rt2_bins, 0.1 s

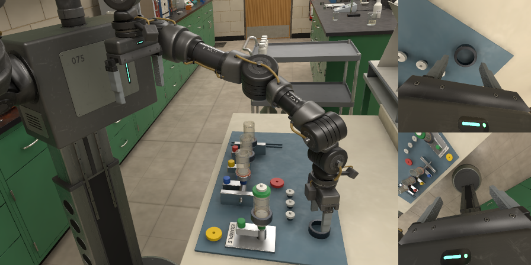R 315 -33 494, 0 0 -100, 0 -100 0, 110. L 651 249 63, -1 0 -100, 65 -76 -1, 73. Camera 873 -485 738, -58 67 -46, 78 62 -9

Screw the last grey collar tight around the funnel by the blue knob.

0 128 128 128 128 128 128 0 128 128 124 128 128 128 86
